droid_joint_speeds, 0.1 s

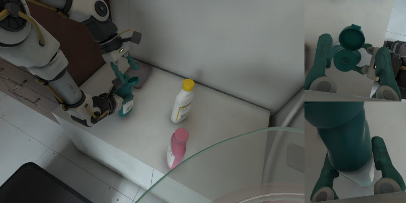R joints -20 90 -8 86 18 -57 7, 557 -116 129, 89 -2 -46, -2 -100 0, 43. L joints -24 81 1 44 36 48 90, 560 -144 249, -1 -49 -87, -100 2 0, 62. Torso joints 512. Camera 215 -397 639, 56 26 -78, 47 -88 4

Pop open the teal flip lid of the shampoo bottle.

[0.03, 0.00, 0.12, -0.22, 0.53, 0.19, -0.21, 0.54, 0.07, -0.28, 0.01, 0.31, 0.00, 0.00, -0.07, 0.14, 0.000]
